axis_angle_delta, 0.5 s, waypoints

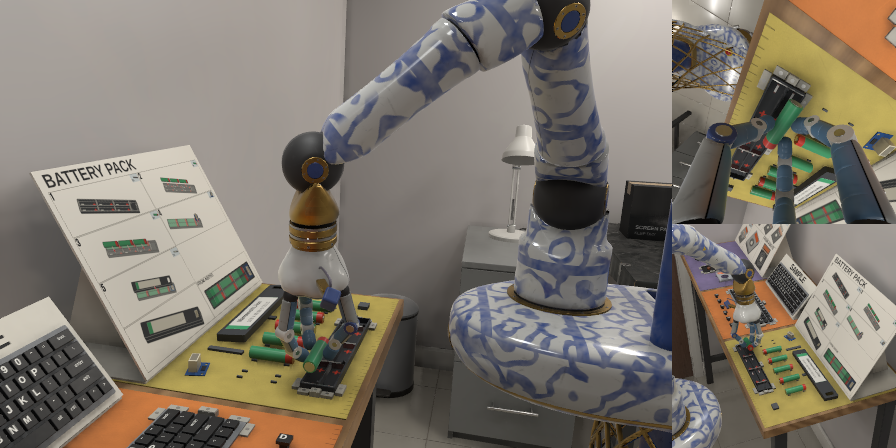R 410 249 42, 0 -12 -99, 100 -8 1, 21, tips 0 -21 147, 14 10 146, -14 10 146. Camera 256 968 378, 17 -96 -22, -98 -18 3

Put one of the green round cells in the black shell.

position: 0.0 0.2 -0.9; rotation: 0.07 0.26 0.96 0.3; gripper: 0.6; thumb: 0.0 0.6 -0.2; index: -0.1 -0.3 -0.1; middle: 0.2 -0.3 -0.1
